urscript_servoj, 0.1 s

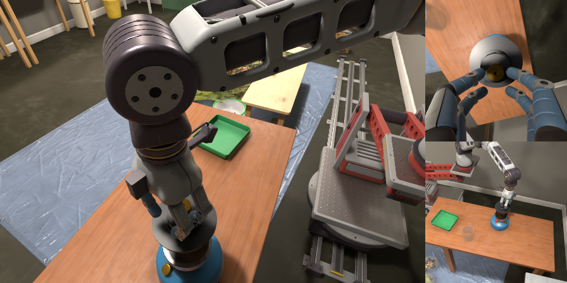R joints 48 50 52 -1 79 -120, 786 -542 977, -1 -1 -100, 32 95 -1, 34, tips 18 -25 147, 18 25 147, -18 24 147, -18 -23 146. Torso joints 339. Camera 956 -406 1337, -67 -28 -69, -40 92 1
servoj([0.8407, 0.8658, 0.9060, -0.0127, 1.3711, -2.0858])
rq_move(186)
set_thumb([0.018, -0.025, 0.147])
set_index([0.018, 0.025, 0.147])
set_middle([-0.018, 0.024, 0.147])
set_ring([-0.018, -0.023, 0.146])
set_torso([0.339])

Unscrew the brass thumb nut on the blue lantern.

servoj([0.8540, 0.8701, 0.8978, -0.0092, 1.3689, -1.5676])
set_middle([-0.018, 0.024, 0.146])
set_ring([-0.018, -0.024, 0.146])
